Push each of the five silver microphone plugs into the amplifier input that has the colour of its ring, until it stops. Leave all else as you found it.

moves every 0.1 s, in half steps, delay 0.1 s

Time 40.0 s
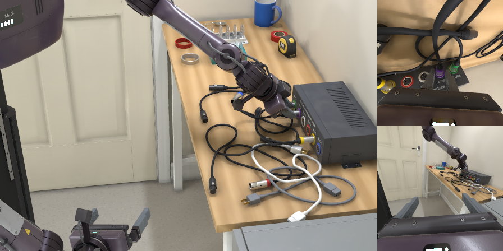C534 R465723503528515595594478475110e390646451 L573738627559572537486464592025e471660650

L453464434488502493500
L452472410482500493500
L455480396482500495500e497516486
L459488390484498499500e507522470
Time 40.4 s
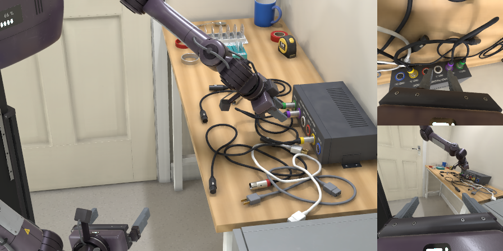C534 R465722503528515595594478475110e390646451 L563731611562573529485474595036e466660653

L465492390488496505500
L469496388490496510500
L471498388492494510500
L469500390495492514500
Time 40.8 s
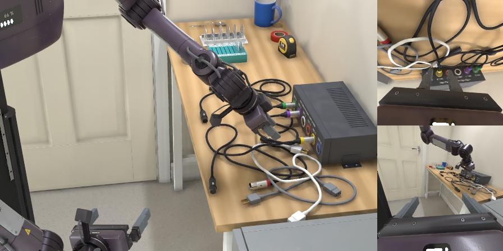C534 R465723503528515595594478475110e390646452 L556730586558578524483482597036e467666644

L467500392503490518500
L467504402515486525500
L468508418527482529500
L469508432533482530500
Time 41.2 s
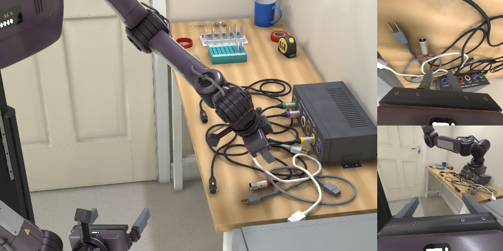C534 R465723503528515595594478475110e390646452 L549731564542584535477472593036e473673622

L473506445533484528500
L476502459529486523500
L479500473521490517500
L487500485514494511500
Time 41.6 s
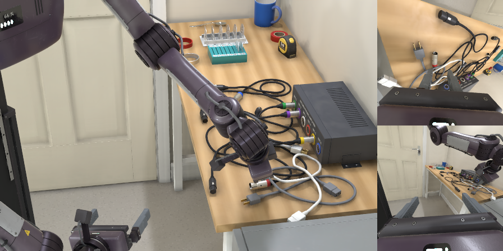C534 R465723503528515595594478475110e390645451 L544732552520579558475447581036e480670595

hold
hold
hold
hold
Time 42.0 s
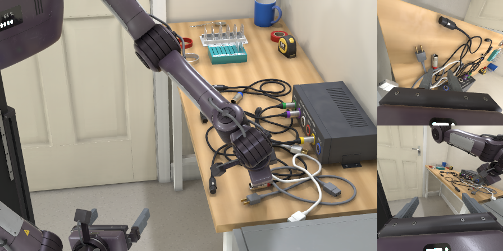C534 R465723503528515595594478475110e390645451 L543733551517577562475442578036e481668588

hold
L500500502
L502500504
hold
hold
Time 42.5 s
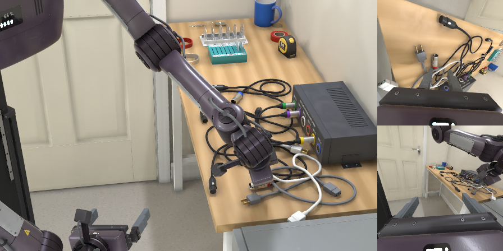C534 R465723503528515595594478475110e390645451 L543733551517577562475443578036e481668588

hold
L502514508500500500485
L505530514
L509538518
L509540518
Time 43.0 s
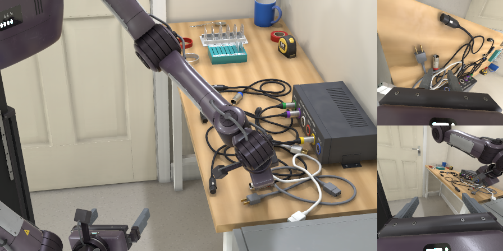C534 R465723503528515595594478475110e390645451 L544736553517577562475442578036e481667587

L505532518
L501522514
L497518512
L498514508
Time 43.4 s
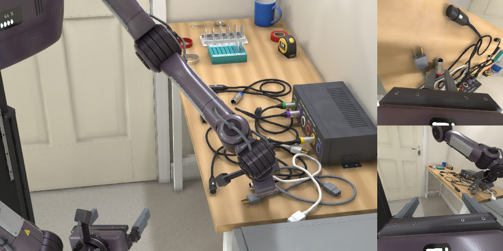C534 R465723503528515595594478475110e390645451 L546744556517577562475442578021e482667585

hold
hold
L498502502498500500494
hold
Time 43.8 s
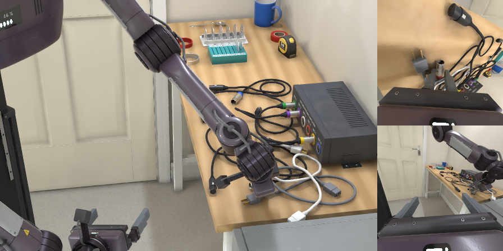C534 R465722503528515595594478475110e390645451 L546746557517577562475442578021e481667585

hold
hold
hold
hold
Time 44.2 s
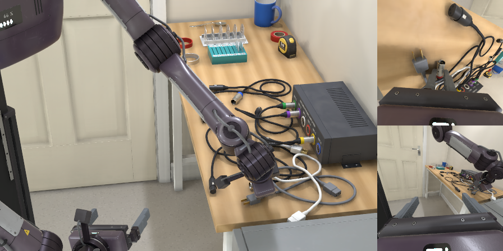C534 R465723503528515595594478475110e390646451 L546746557517577562475443578017e481667585

L496500502484500495500
L496498504470500491500
L498498508465500488500
L498498508466500490500
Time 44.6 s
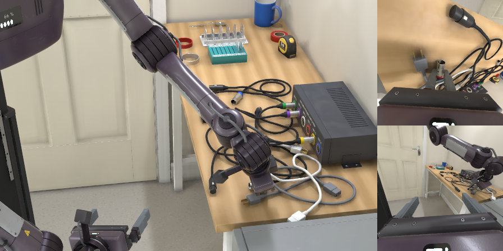C534 R465723503528515595594478475110e390645451 L546746556520584550473456585017e479671593

L498502508480500493500
L500506506
L498510504
L498514506
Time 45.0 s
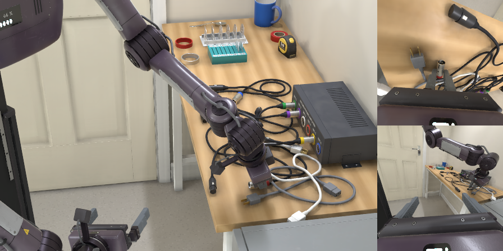C534 R465722503528515595594478475110e390645451 L545746557524589539471468590017e474675602

L498518508
L498520508500500502497
L498520508
L498516506496500500500
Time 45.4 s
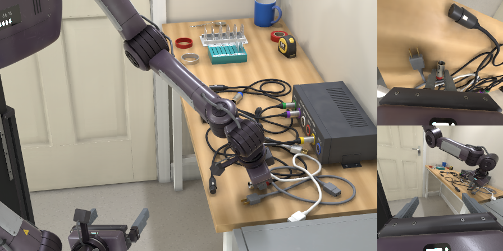C534 R464722503528515595594478475110e390646452 L545747558524589540471467590018e474675602

L498508502482500495500
L498500500466500490500
L498498500459500488500
L500498504460500490500e446522535
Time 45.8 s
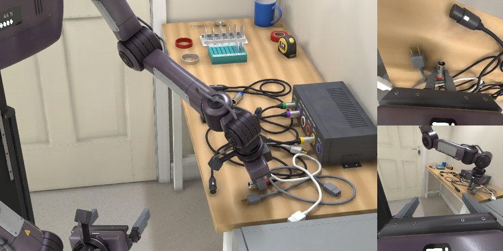C534 R465723503528515595594478475110e390646452 L545747558528593524470485594018e469678607

L500506504469498511500
L500512504480498535500
L498516502486500547500
L496518502486500551500
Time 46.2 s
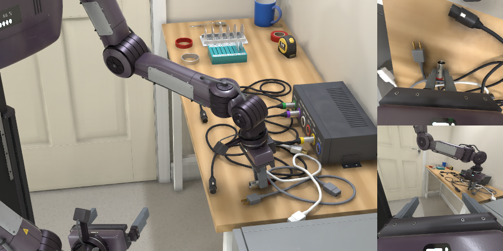C534 R464722503528515595594478475110e390646451 L546747558515599504469500595018e461681605

L496518502486500551500
L496516502486502549500
L496512500486502541500
L498508500488500531500
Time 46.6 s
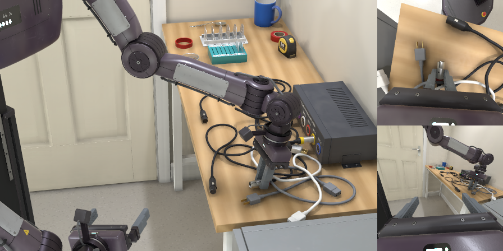C534 R465723503528515595594478475110e390646452 L546749558477597493470500595018e474674590

L498508500491500528490
L496508502495500522500
L496508502498500510500
hold
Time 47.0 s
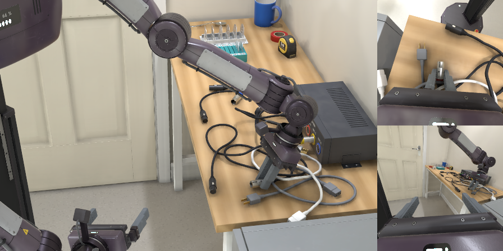C534 R464722503528515595594478475110e390646452 L546748558460591488469500595018e490660588

hold
hold
L476494495
L457482488500500500500
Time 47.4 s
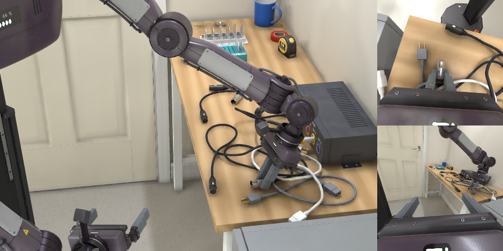C534 R465722503528515595594478475110e390646452 L546748557460591487469500595017e490660588

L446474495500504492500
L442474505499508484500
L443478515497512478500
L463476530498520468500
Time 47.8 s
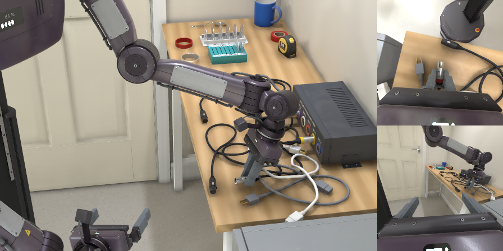C534 R465723503528515595594478475110e390645451 L534744557468594487473504596017e470675585

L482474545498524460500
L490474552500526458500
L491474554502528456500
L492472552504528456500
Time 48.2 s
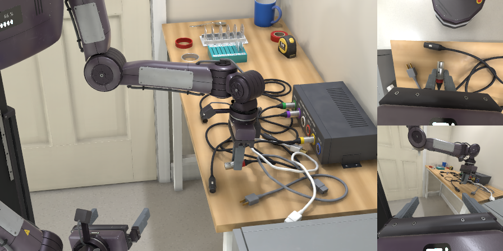C534 R465722503528515595594478475110e390645451 L530739567496599490494510599017e449683590

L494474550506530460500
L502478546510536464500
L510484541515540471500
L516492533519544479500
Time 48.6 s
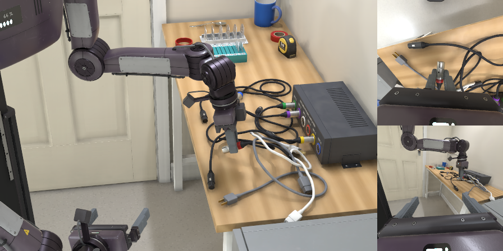C534 R465722503528515595594478475110e390646451 L530734577523597494522501597017e437686609

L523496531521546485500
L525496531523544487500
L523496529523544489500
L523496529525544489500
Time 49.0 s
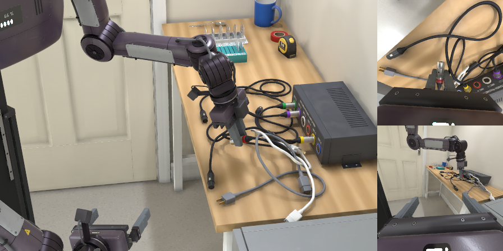C534 R465723503528515595594478475110e390646451 L535733584533594500554481582017e443682628

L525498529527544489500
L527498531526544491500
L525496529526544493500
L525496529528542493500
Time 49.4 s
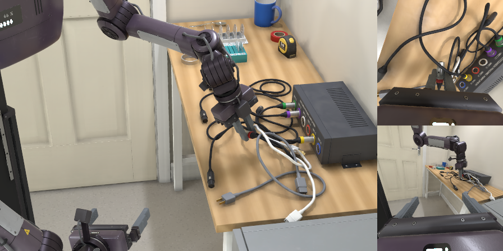C534 R465722503528515595594478475110e390646451 L541733590541591507576462553017e453674642

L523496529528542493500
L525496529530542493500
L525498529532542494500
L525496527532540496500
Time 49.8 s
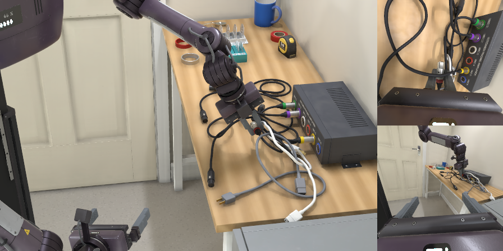C534 R465722503528515595594478475110e390646451 L546733596548587513585450516017e463663652

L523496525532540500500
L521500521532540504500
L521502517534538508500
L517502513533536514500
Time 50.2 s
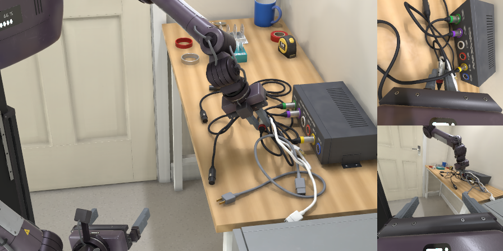C534 R465722503528515595594478475110e390646451 L551733601552583518584452476017e472653655

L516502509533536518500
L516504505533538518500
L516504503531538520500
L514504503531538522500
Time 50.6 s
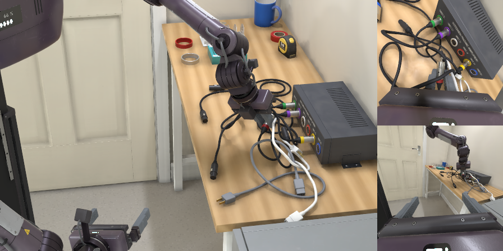C534 R465722503528515595594478475110e390646452 L554734603548584525578473443017e478653651

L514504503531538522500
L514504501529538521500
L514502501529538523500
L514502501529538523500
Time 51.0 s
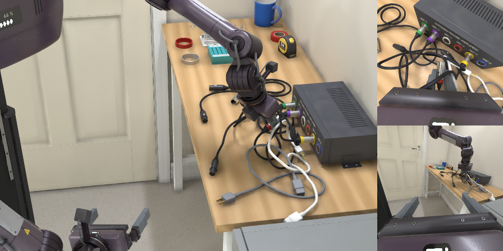C534 R465722503528515595594478475110e390646451 L557735604542585532560501420017e483653644

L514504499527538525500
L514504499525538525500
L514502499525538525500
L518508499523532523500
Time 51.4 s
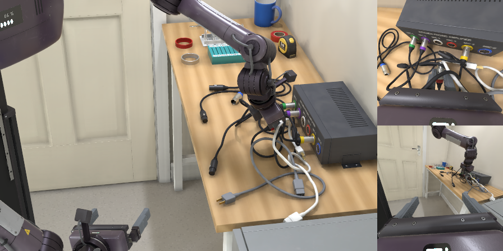C534 R465723503528515595594478475110e390646451 L560736605535585539532529409017e488653637

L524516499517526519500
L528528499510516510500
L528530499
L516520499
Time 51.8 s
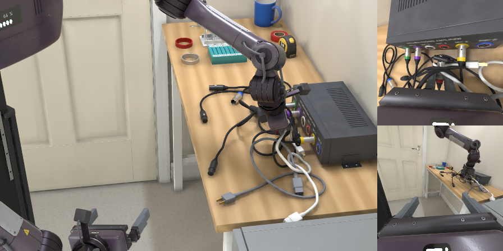C534 R465722503528515595594478475110e390646451 L566740606531585543513541410017e493653630

L506508496
L502504496
hold
hold
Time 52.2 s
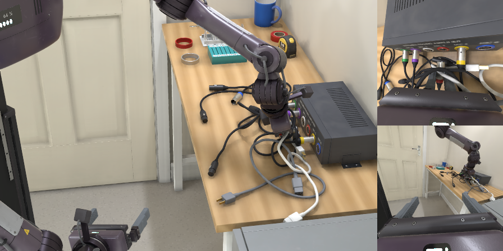C534 R465722503528515595594478475110e390646451 L567742606532585543512541410017e493653628

hold
hold
hold
hold
hold
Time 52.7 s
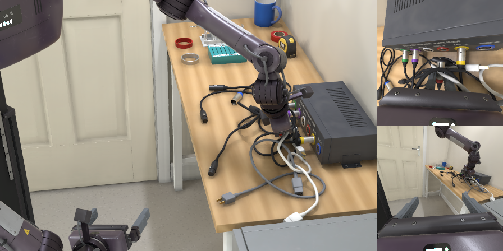C534 R465722503528515595594478475110e390646452 L567742606532585543512541410017e493653628

hold
hold
hold
hold
hold
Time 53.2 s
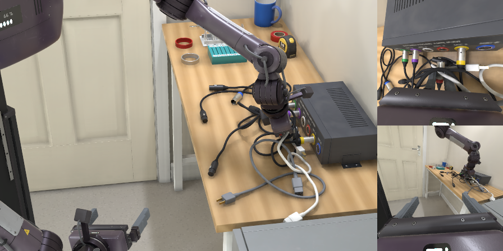C534 R465722503528515595594478475110e390646451 L567742606532585543512541410017e493653628

hold
hold
hold
hold
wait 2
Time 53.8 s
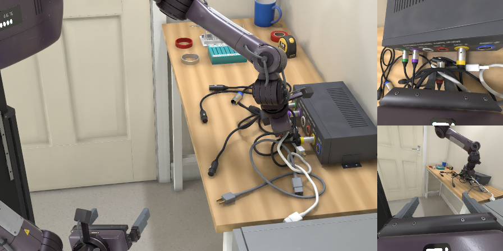C534 R465722503528515595594478475110e390646451 L567742606532585543512541410017e493653628

hold
hold
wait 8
L502502496498498500500
L510502496498494508500
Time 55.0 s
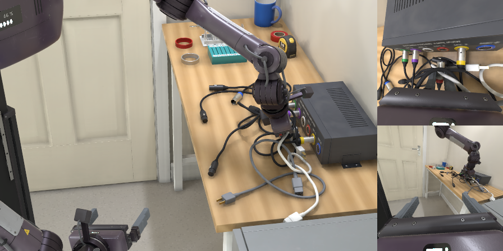C534 R465722503528515595594478475110e390646451 L567742606532585543512541410017e493653628

L518504495497492516500
L522504493497490518500
L524502493495490516500
L522502495498494510500
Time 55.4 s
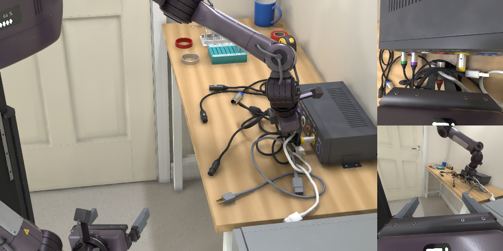C534 R465722503528515595594478475110e390646451 L570742607521588543513541410017e496652619

L522500497
L520500499
L518498499
L514498499
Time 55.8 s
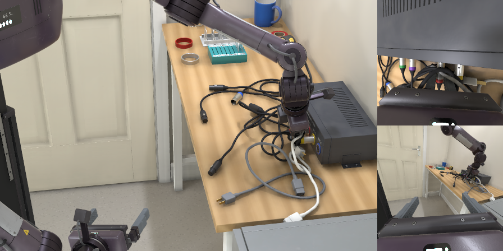C534 R464722503528515595594478475110e390646451 L574742607516589542512541409017e499650611

hold
hold
hold
hold
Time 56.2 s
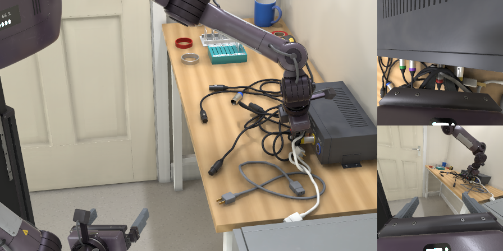C534 R464722503528514595594478475110e390646452 L574742607515589542512541409017e500650610

hold
hold
hold
hold
hold
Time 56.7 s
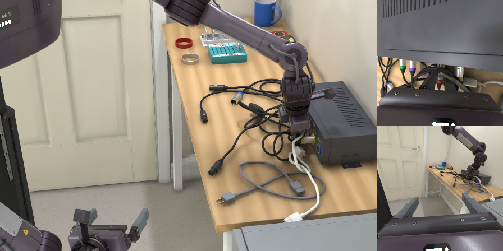C534 R464722503528514595594478475110e390646452 L574742607515589542512541409017e500650610

hold
hold
L508498498
L504498498
L504498498500498496500
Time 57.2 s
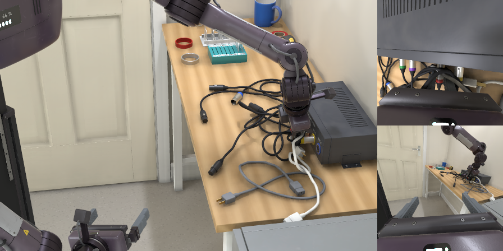C534 R465722503528514595594478475110e390646452 L574742607515589542512541409017e500650610

hold
L508498498500498496500
L512496499
hold
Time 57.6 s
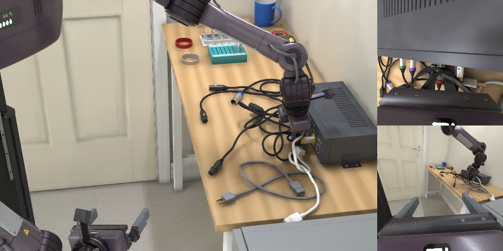C534 R464722503528515595594478475110e390646451 L574742607516589542513541410017e499650611

hold
hold
L508496498
L504494500
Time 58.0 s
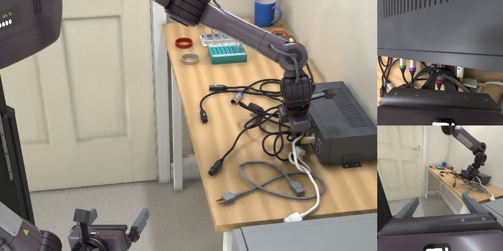C534 R464722503528515595594478475110e390646451 L574742607515589542513541410017e500650610

L504496500500498496500
L506498500502498496500
L504496498508498498500
L502494500512498501500
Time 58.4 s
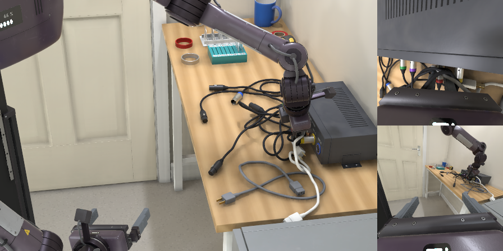C534 R465722503528515595594478475110e390646451 L575742607517588544513542410017e499650611

L502494498506498498500
L502496496496498498500
L502496496488498495500
L502496496484498493500
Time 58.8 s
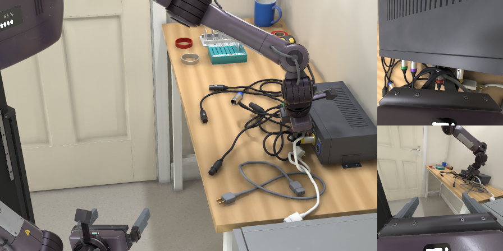C534 R465722503528515595594478475110e390646451 L575742607516588544513542410017e500649609

L502498496488498495500
L502498496496498498500
L502498498508498500500
L502498498516498501500
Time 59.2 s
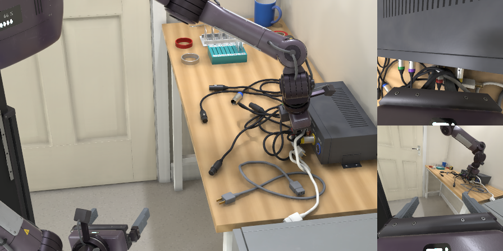C534 R465722503528515595594478475110e390646451 L575742607517590539514537408017e499650614

L502498500514498501500
L500498500510498498500
L500498500500500498500
L500498500492500498500
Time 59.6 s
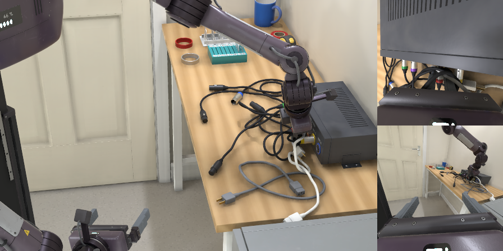C534 R465723503528515595594478475110e390646451 L575742607516587547514545412017e500649608

L502496498492498498500
L504496498
hold
hold
